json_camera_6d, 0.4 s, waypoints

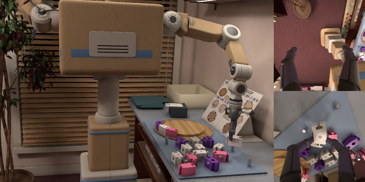R 445 212 1389, -3 97 23, -44 20 -87, 28, tips 0 -22 145, 0 23 146. L -458 -286 1538, -4 97 23, 98 -1 21, 126, tips 0 75 146, 0 -74 147. Base. Camera 1390, 4 -97 -23
{"right": {"position": [0.445, 0.212, 1.389], "rotation": [0.896, 0.127, -0.426, -0.443, 0.197, -0.874], "gripper": 0.028, "thumb": [0.000, -0.022, 0.145], "index": [0.000, 0.023, 0.146]}, "left": {"position": [-0.458, -0.286, 1.538], "rotation": [-0.210, -0.236, 0.949, 0.977, -0.012, 0.213], "gripper": 0.126, "thumb": [0.000, 0.075, 0.146], "index": [0.000, -0.074, 0.147]}, "base": [0.000, 0.000, 0.000]}

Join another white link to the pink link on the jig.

{"right": {"position": [0.339, 0.184, 1.485], "rotation": [0.928, 0.124, -0.351, -0.370, 0.204, -0.906], "gripper": 0.013, "thumb": [0.000, 0.008, 0.130], "index": [0.000, -0.023, 0.118]}, "left": {"position": [-0.459, -0.286, 1.539], "rotation": [-0.210, -0.236, 0.949, 0.977, -0.014, 0.213], "gripper": 0.126, "thumb": [0.000, 0.075, 0.146], "index": [0.000, -0.074, 0.147]}, "base": [0.000, 0.000, 0.000]}
